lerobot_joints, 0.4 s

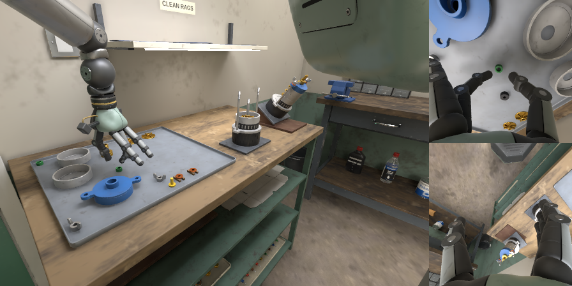R joints 140 36 -123 120 -70 34 79, 448 -182 363, 0 0 -100, 0 100 0, 126, tips 0 -75 145, 23 74 147, 0 74 147, -23 74 147. L joints 93 79 -121 101 -63 -4 5, 403 495 52, -1 0 -100, 28 96 0, 29, tips 0 24 145, 23 -101 131, 0 -22 147, -23 -102 129. Torso joints 832. Base. Camera -153 219 343, 92 -2 -40, -2 -100 2
{"right_j1.pos": 140.3, "right_j2.pos": 35.9, "right_j3.pos": -122.9, "right_j4.pos": 120.3, "right_j5.pos": -69.7, "right_j6.pos": 33.6, "right_j7.pos": 78.7, "right_grip.pos": 100, "right_thumb_x.pos": 0.0, "right_thumb_y.pos": -75.3, "right_thumb_z.pos": 145.1, "right_index_x.pos": 23.0, "right_index_y.pos": 73.6, "right_index_z.pos": 146.7, "right_middle_x.pos": 0.0, "right_middle_y.pos": 73.6, "right_middle_z.pos": 146.7, "right_ring_x.pos": -23.0, "right_ring_y.pos": 73.6, "right_ring_z.pos": 146.7, "left_j1.pos": 93.2, "left_j2.pos": 78.6, "left_j3.pos": -121.0, "left_j4.pos": 101.2, "left_j5.pos": -62.7, "left_j6.pos": -4.5, "left_j7.pos": 4.9, "left_grip.pos": 23, "left_thumb_x.pos": 0.0, "left_thumb_y.pos": 24.0, "left_thumb_z.pos": 145.0, "left_index_x.pos": 23.0, "left_index_y.pos": -100.8, "left_index_z.pos": 130.8, "left_middle_x.pos": 0.0, "left_middle_y.pos": -22.3, "left_middle_z.pos": 146.7, "left_ring_x.pos": -23.0, "left_ring_y.pos": -102.4, "left_ring_z.pos": 129.1, "t1.pos": 832.3, "forward.pos": 0.0, "left.pos": 0.0, "turn_left.pos": 0.0}

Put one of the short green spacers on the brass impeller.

{"right_j1.pos": 140.3, "right_j2.pos": 36.0, "right_j3.pos": -122.9, "right_j4.pos": 120.3, "right_j5.pos": -69.7, "right_j6.pos": 33.6, "right_j7.pos": 78.7, "right_grip.pos": 100, "right_thumb_x.pos": 0.0, "right_thumb_y.pos": -75.3, "right_thumb_z.pos": 145.1, "right_index_x.pos": 23.0, "right_index_y.pos": 73.6, "right_index_z.pos": 146.8, "right_middle_x.pos": 0.0, "right_middle_y.pos": 73.6, "right_middle_z.pos": 146.8, "right_ring_x.pos": -23.0, "right_ring_y.pos": 73.6, "right_ring_z.pos": 146.8, "left_j1.pos": 93.1, "left_j2.pos": 78.4, "left_j3.pos": -120.9, "left_j4.pos": 101.3, "left_j5.pos": -62.6, "left_j6.pos": -4.5, "left_j7.pos": 5.2, "left_grip.pos": 23, "left_thumb_x.pos": 0.0, "left_thumb_y.pos": 23.9, "left_thumb_z.pos": 144.9, "left_index_x.pos": 23.0, "left_index_y.pos": -103.2, "left_index_z.pos": 128.5, "left_middle_x.pos": 0.0, "left_middle_y.pos": -22.2, "left_middle_z.pos": 146.7, "left_ring_x.pos": -23.0, "left_ring_y.pos": -102.7, "left_ring_z.pos": 128.9, "t1.pos": 832.2, "forward.pos": 0.0, "left.pos": 0.0, "turn_left.pos": 0.0}
